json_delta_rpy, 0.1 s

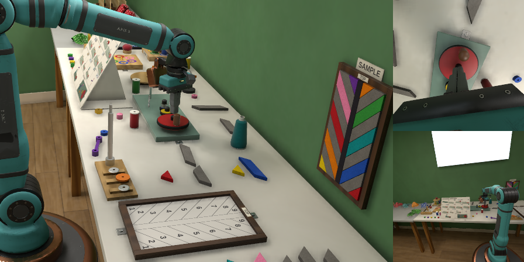R 552 -124 85, 0 0 -100, -99 -16 0, 0. Base. Camera -343 -1340 690, 58 71 -41, 79 -60 8

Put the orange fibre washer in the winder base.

{"arm": {"position": {"x": -10.4, "y": -7.5, "z": 8.5}, "rotation": {"roll": 0.0, "pitch": 0.0, "yaw": -6.4}, "grip": 0.05}}
